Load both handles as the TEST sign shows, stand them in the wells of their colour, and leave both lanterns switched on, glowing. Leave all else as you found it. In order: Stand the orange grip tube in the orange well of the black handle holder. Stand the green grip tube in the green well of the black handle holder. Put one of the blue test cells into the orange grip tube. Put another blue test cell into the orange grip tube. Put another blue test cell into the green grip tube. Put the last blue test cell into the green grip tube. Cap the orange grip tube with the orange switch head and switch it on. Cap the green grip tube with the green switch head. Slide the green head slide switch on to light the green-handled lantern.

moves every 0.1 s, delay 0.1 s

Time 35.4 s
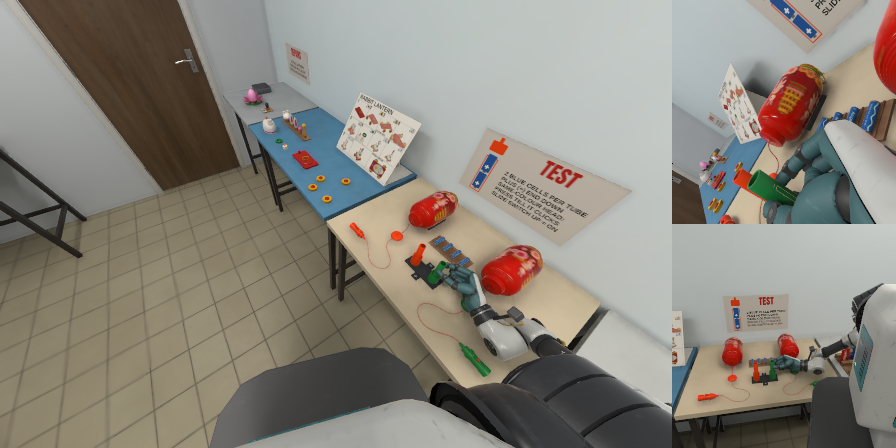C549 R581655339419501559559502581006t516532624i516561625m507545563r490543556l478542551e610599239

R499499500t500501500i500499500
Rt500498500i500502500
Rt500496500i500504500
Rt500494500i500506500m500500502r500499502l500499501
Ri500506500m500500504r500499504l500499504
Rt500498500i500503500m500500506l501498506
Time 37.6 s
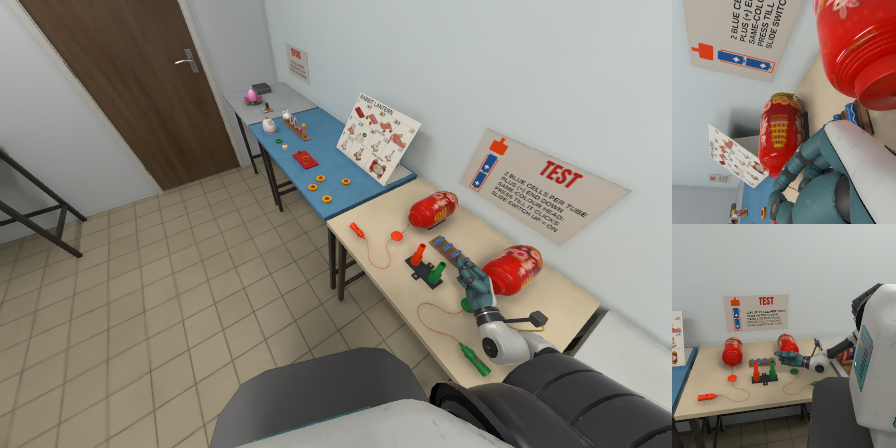C549 R590642339446470578567540562000t516537622i516557623m506543573r490540564l479539558e612594234

R513485510499515532500m500500501r500500501l500500501
R514488511499515533500
R514490511500514533500
R513492510501514533500
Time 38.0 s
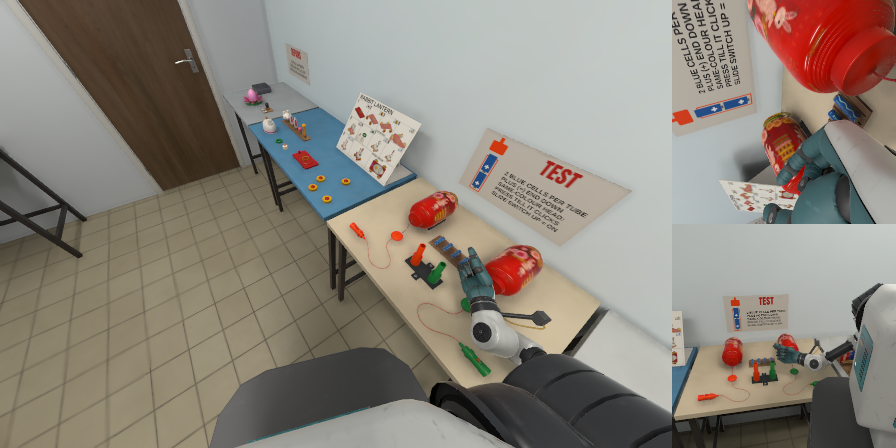C549 R598636343482454587553570548010t515529624i515564625m507544574r490540566l478539559e611596232

R513495510501514533500
R512497510501513533500
R511500511501513533500
R509502511502513533500
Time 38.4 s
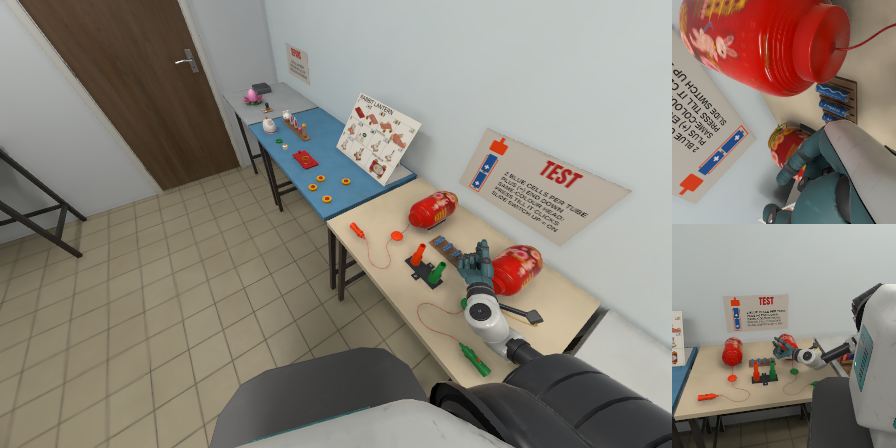C549 R605635347522454586523588542011t515528624i515564625m507544574r490540566l478539560e609599232

R508503511502512533500
R506505511502512533500
R504507512503512533500
R502509513503513533500
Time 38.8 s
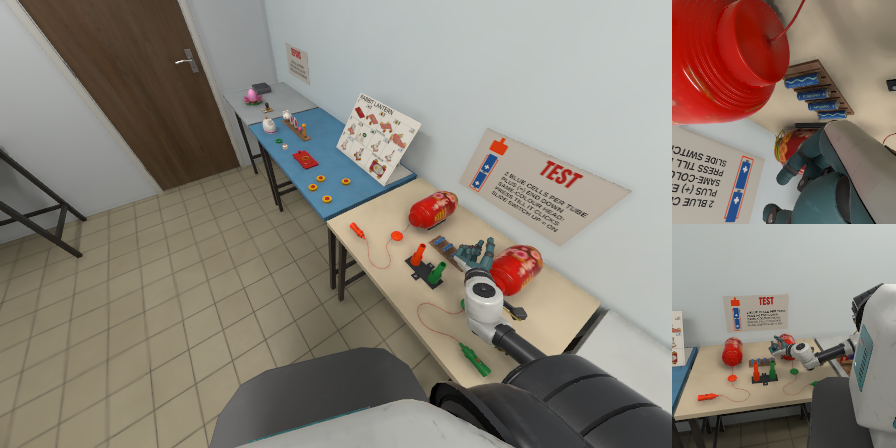C549 R610638352556471577486589544011t515528624i515564625m507544574r490540566l478539560e607603235

R499509514502512533500
R496510514502512533500
R495511515502512534500
R492511516502512534500
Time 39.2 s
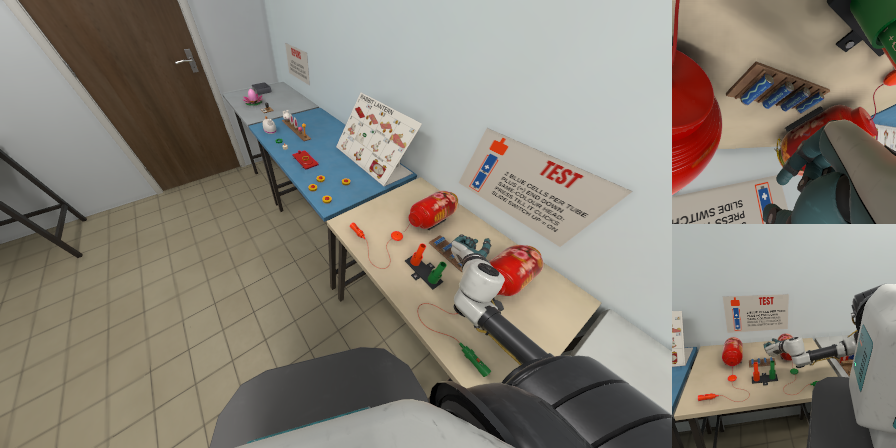C549 R611643357577501564455572552011t515528624i515564625m507544574r490540566l478539560e603608240

R490511517501512533500
R488511518500512533500
R487511519499512533500
R485511519499513533500
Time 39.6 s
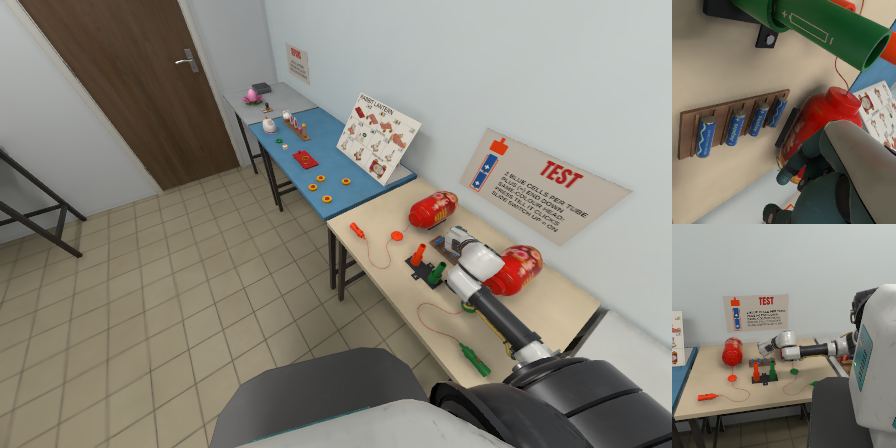C549 R607650364577539550436544563011t515528624i515564625m507544574r490540566l478539560e600612247

R484511519498513533500
R483509518497512531500
R484508517496511529500
R485508515495511527500
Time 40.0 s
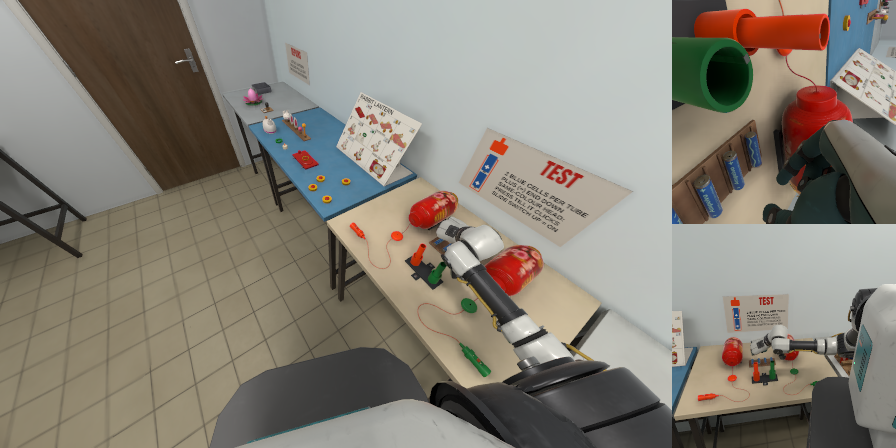C549 R600656371559573536435516574011t515528624i515564625m507544574r490540566l478539560e596615257

R487508512495510523500
R490507509495508519500
R492507507495507515500
R495506504497505511500
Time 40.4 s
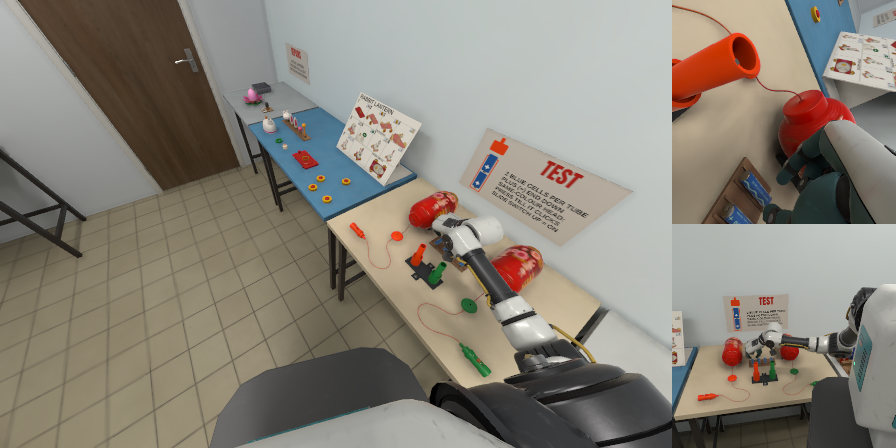C549 R594661375536590523443502582011t515528624i515564625m507544574r490540566l478539560e593615265

R497506502498503506500
R499503500499502503500
R498501499
R499499499
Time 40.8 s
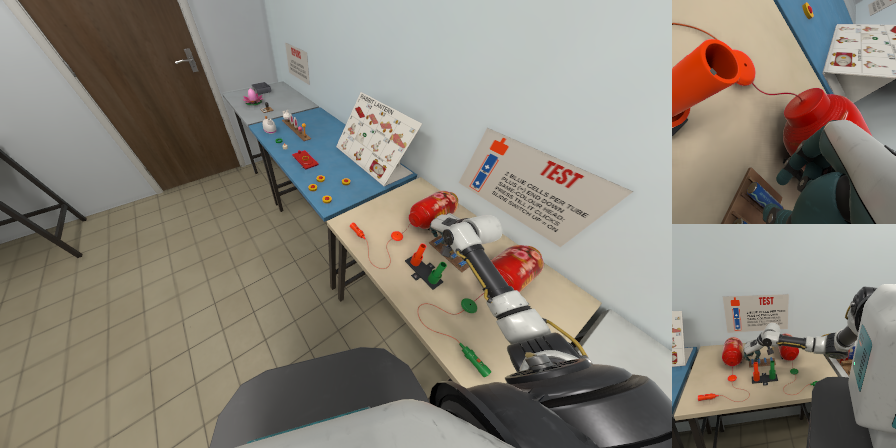C549 R593664376529594518447500585011t515528624i515564625m507544574r490540566l478539560e591616268

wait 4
R500498499
R500498498
hold
hold
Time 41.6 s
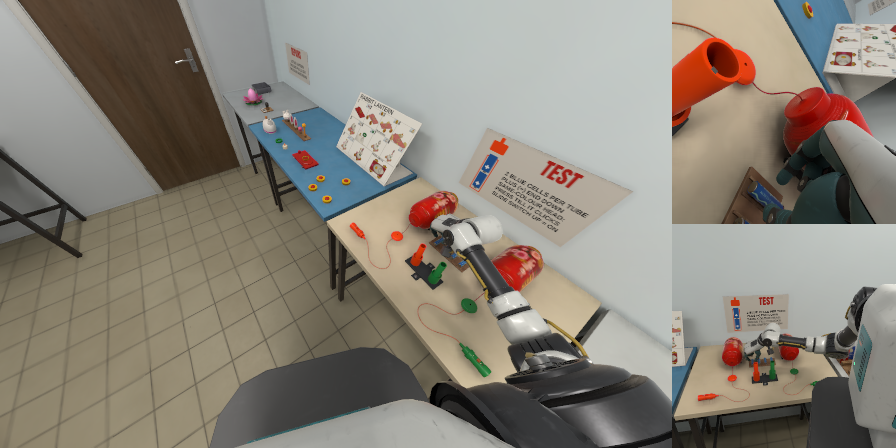C549 R593664376529594518447500585011t515528624i515564625m507544574r490540566l478539560e592616268

hold
R498504500
R498509499500500499500
R498510499
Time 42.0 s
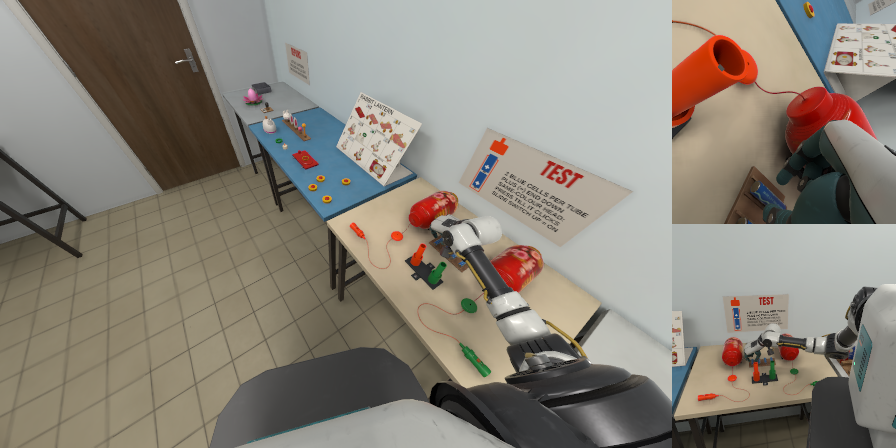C549 R593665376529594518447500585011t515528624i515564625m507544574r490540566l478539560e591616268

R498509499t500504500i500497500
R499506500
Rt500504500
Rt500503500i501497500
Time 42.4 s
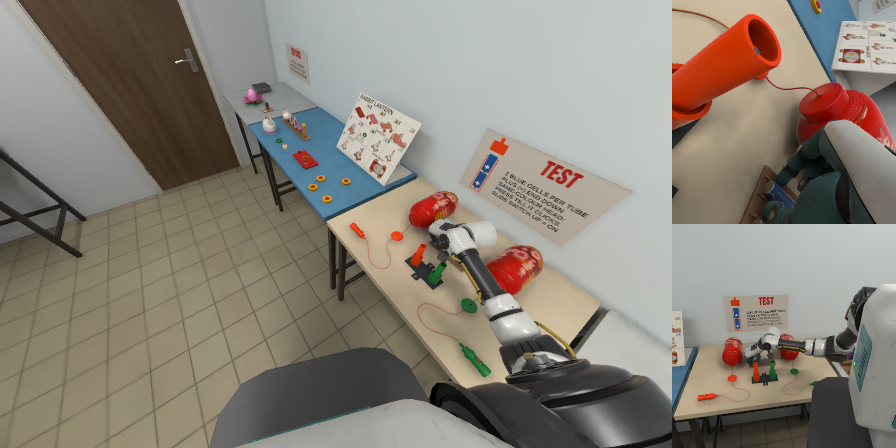C549 R593669376530594518447500585006t515531624i515562625m507544574r490540566l478539560e589618268

R499499499t500503500i501497500
Ri500497500
Rt500499500i500499500
Rt500503499i500496499m500500499r500500499
Rt500508498i501492498m500500497r500500497l501500498
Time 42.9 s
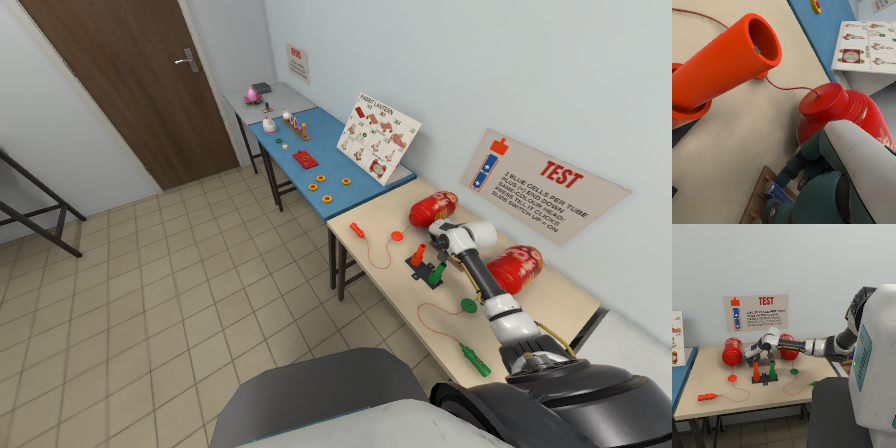C549 R593669376530594518447500585004t515533624i516560625m507544574r490540566l478539560e589618268

R499497499t501511497i502490497
R499494499i502490496m500500497r500500497l501501497
R499492500500500501500t501509498i502491497m500500497r500500497
R498490499499500503500t500505499i500495499m500500497l501500498
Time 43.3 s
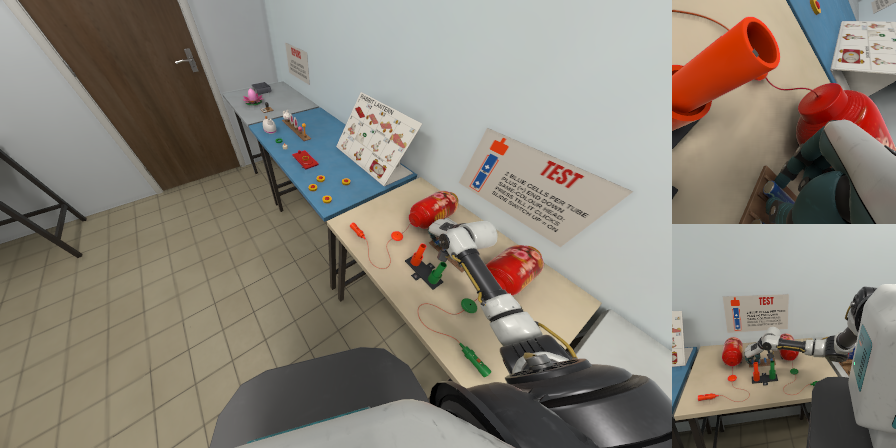C549 R593669376530594518447500585002t515535624i516559625m507544571r490540563l479539557e589618268

R493484497496501510500t500504499i500496499m500500497r500500497l500500498
R488476495492501518500m500500497r500501498l500500498
R485469493488502524500t501505498
R484466491486503528500t501507498i501494498r500501499l500501498
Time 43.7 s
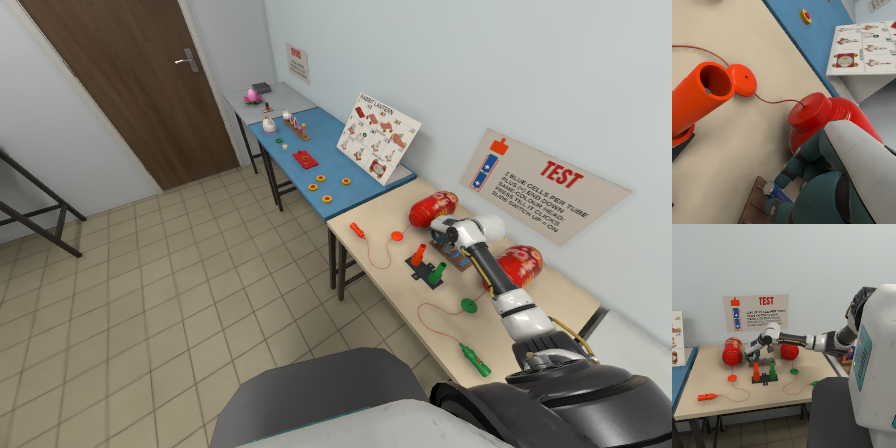C549 R590663374516598512448498585003t515534624i516559625m507544568r490540560l479540555e594613269

R484464488485504529500t501508498i501493498m500501498r500501498
R484464486485504529500t501509498i501492498m500501498l500501498
R483465484485503529500t501510497i502491497m500501497r500501498
R482468482485503529500t501511497i502490497l500501499
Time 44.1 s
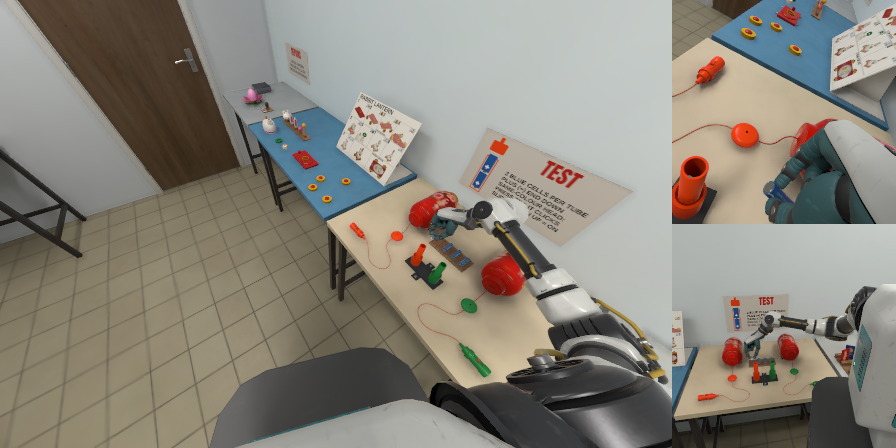C549 R582649369477597492454496589002t515535624i516559625m507545565r490542558l478541553e604600272

R482473482485503527500r499501498l500501499
R482478482486502524500i501490496
R484485484489501520500
R487491487492501515500
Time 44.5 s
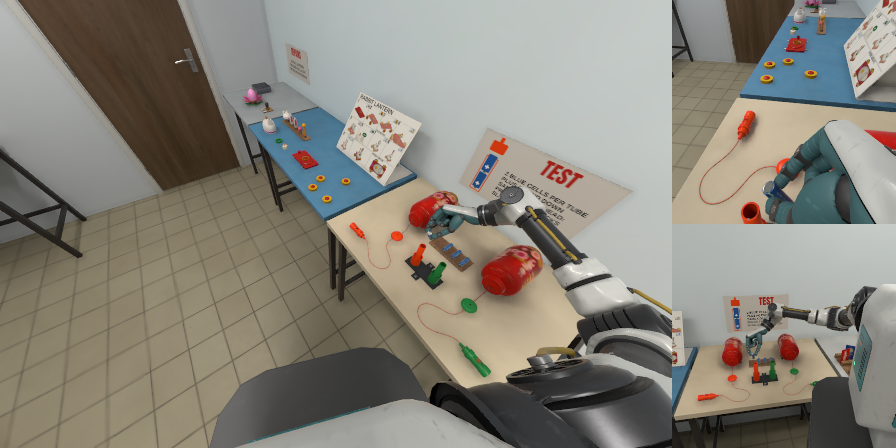C549 R574639362445580477458498591002t515535624i516559625m507545563r490542556l478542551e609592272

R490496490494501511500t501509497i501492497
R493499492496500508500t501505498i501495499
R495501495497500505500t501504499i501496499m500499501r500500501l501499501
R496501497m500499502r500500502l501499502
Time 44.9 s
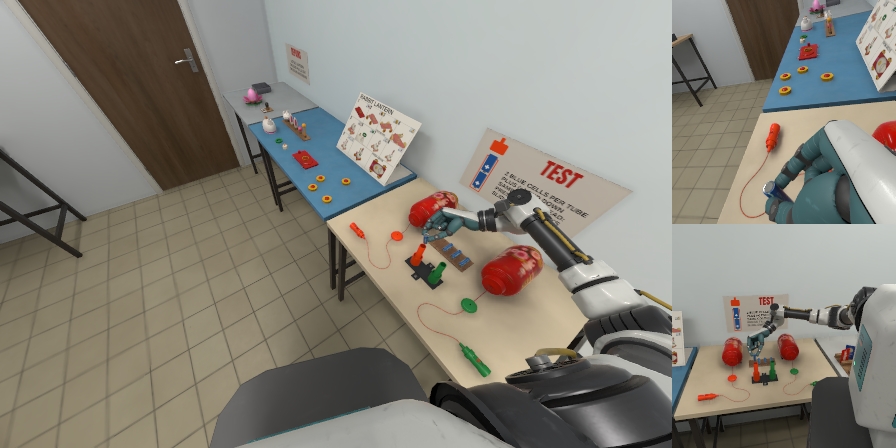C549 R569636357429564469459500591002t515535624i516559625m507545563r490543556l478542551e610592271

R498500498t500504499m500499503
Rr500499502
R499499499
hold
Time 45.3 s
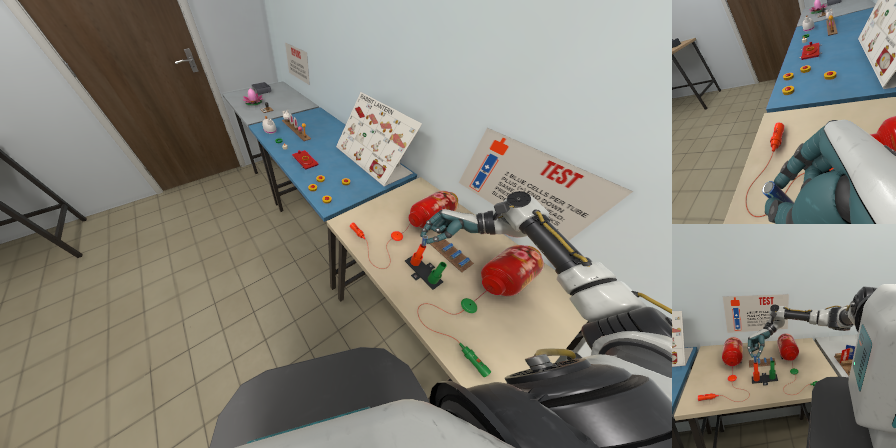C549 R568636356428562468459500591002t515534624i516559625m507544566r490542558l478541553e610592271

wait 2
R499499500500500499500
R498501500500501496500
R497503499499501496500
R497504498
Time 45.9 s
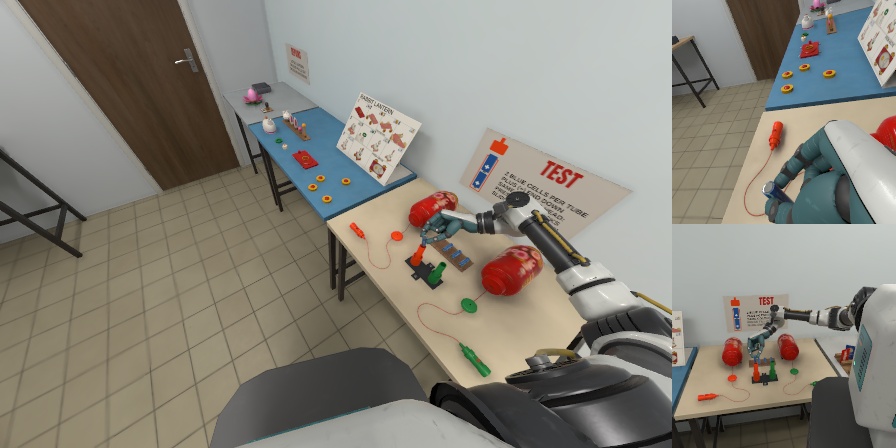C549 R568637356430564468460501592003t515534624i516559625m507544566r490541559l478541553e610592271

R499504499498500503500
R502504501497500507500
R503504502495500510500
R503504502495500510500
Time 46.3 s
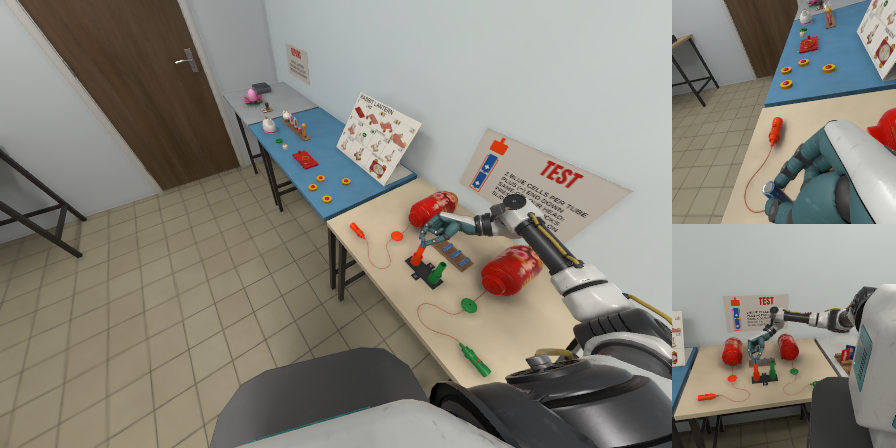C549 R568639356427560467460503592003t515534624i516559625m507544566r490541559l478541553e608595272

R503504501496500510500
R503504501496500508500
R503504501497500507500
R502504500497500507500
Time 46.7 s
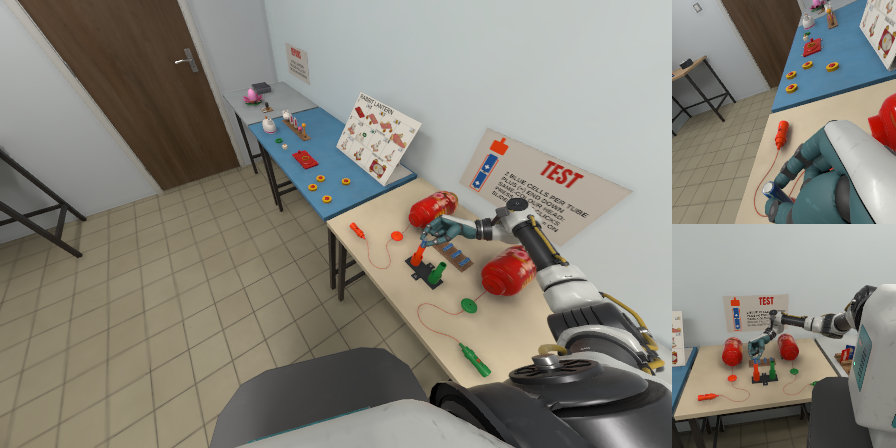C549 R569641357420547463460503592003t515534624i516559625m507544566r490541559l478541553e603600276

R501504500498500505500
R500505500498500503500
R500504499499500502500
R499503498
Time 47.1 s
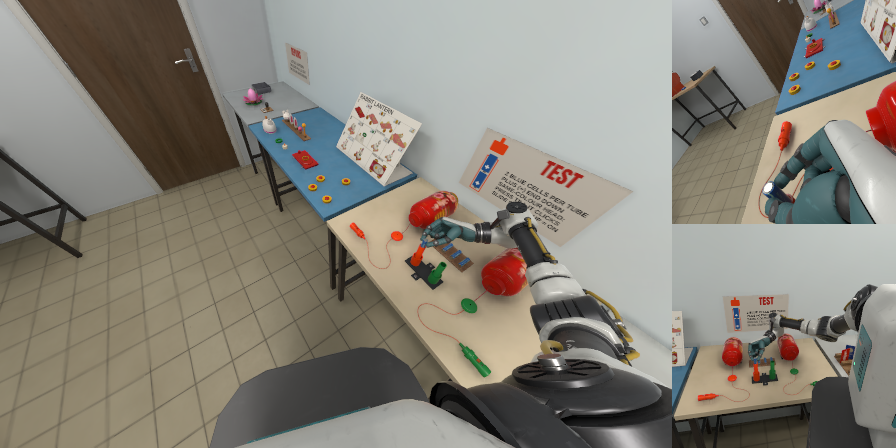C549 R570643357416539462460503591003t515534624i516559625m507544566r490541559l478541553e599602281

R498501499
hold
hold
hold
